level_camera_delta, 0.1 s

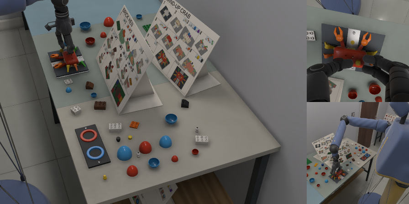R -393 1139 1678, 1 100 0, -47 0 89, 22, tips 0 -23 159, 15 21 160, -15 22 160. Base. Camera 1999, 1 66 75, 100 -1 0

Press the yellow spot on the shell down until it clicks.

R502500490500500500501t500500501i500499500m500501499
